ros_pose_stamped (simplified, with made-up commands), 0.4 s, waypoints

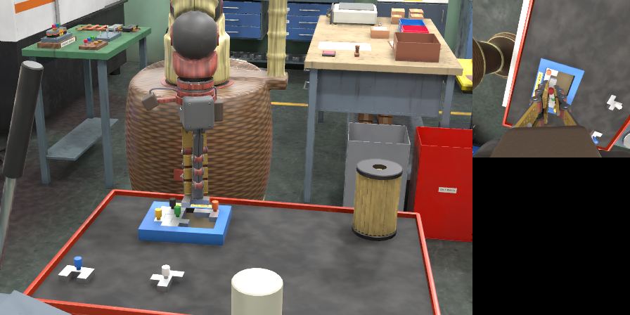R 506 76 77, 1 0 -100, 95 31 1, 10. Camera 1613 264 559, -93 -10 -35, -11 99 1
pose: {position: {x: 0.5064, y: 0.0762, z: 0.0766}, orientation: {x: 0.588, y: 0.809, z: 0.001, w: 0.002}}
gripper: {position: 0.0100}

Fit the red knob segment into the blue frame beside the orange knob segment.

pose: {position: {x: 0.5069, y: 0.0759, z: 0.0676}, orientation: {x: 0.588, y: 0.809, z: 0.001, w: 0.002}}
gripper: {position: 0.0003}
